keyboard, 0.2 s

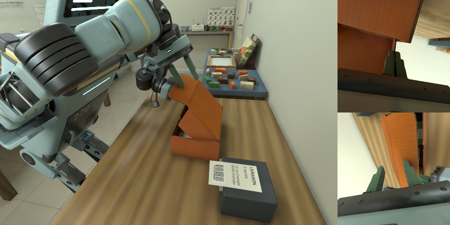R 52 211 557, 47 87 -14, -84 49 24, 43. L 79 325 660, 92 31 -24, 25 3 97, 2. Base. Camera 438, -3 51 86, 100 5 0

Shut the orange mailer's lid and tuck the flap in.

R> a3 f15 w1 L> x1
